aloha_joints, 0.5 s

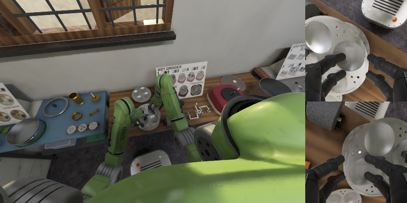R joints 0 -32 78 65 129 153 10, 417 -146 131, -8 21 -98, -35 91 22, 35, tips 19 -28 147, 18 24 147, -18 23 146, -18 -28 147. L joints -32 -16 37 105 124 153 82, 369 -20 131, 8 -20 -98, -35 91 -22, 38, tips 19 27 147, 18 -27 147, -18 -27 147, -18 27 147. Torso joints 710. Base. Camera 97 -22 783, 50 -16 -85, -31 -95 0
[-0.554, -0.283, 0.639, 1.829, 2.157, 2.678, 1.435, 0.30, 0.019, 0.027, 0.147, 0.018, -0.027, 0.147, -0.018, -0.027, 0.147, -0.018, 0.027, 0.147, -0.001, -0.555, 1.357, 1.131, 2.249, 2.668, 0.172, 0.28, 0.019, -0.028, 0.147, 0.018, 0.024, 0.147, -0.018, 0.023, 0.146, -0.018, -0.028, 0.147, 0.710, 0.000, 0.000, 0.000]

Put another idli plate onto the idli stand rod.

[-0.550, -0.263, 0.575, 1.853, 2.212, 2.620, 1.489, 0.28, 0.019, 0.024, 0.146, 0.018, -0.027, 0.147, -0.018, -0.027, 0.147, -0.018, 0.023, 0.147, -0.005, -0.528, 1.300, 1.143, 2.279, 2.631, 0.195, 0.25, 0.019, -0.024, 0.146, 0.018, 0.023, 0.146, -0.018, 0.023, 0.146, -0.018, -0.024, 0.146, 0.710, 0.000, 0.000, 0.000]
